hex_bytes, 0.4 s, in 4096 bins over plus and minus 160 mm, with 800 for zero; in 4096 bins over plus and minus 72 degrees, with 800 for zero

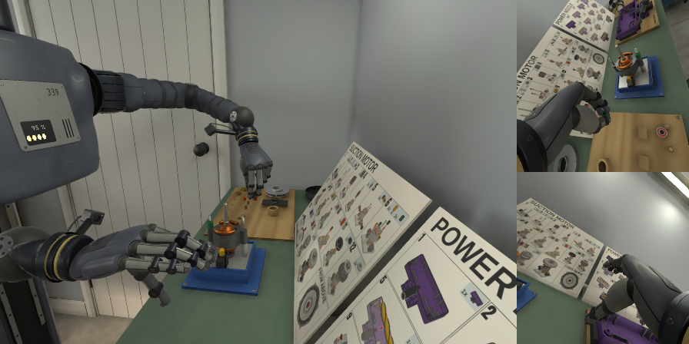R -110 246 313, 77 64 2, 64 -76 -11, 96, tips 15 -12 123, 21 106 124, 4 106 125, -13 107 122, -28 104 102. L -21 250 667, 0 100 -1, -39 2 92, 4, tips 16 -38 124, 24 -57 125, 6 -57 125, -10 -42 56, -22 -42 50. Base. Camera 372, 0 28 96, 100 1 0

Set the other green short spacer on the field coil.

800800800800800800000800800800800800800800800800800800800800800800A033E974D80880FA27FFF800800800800800800800800800800800800800800800800800800
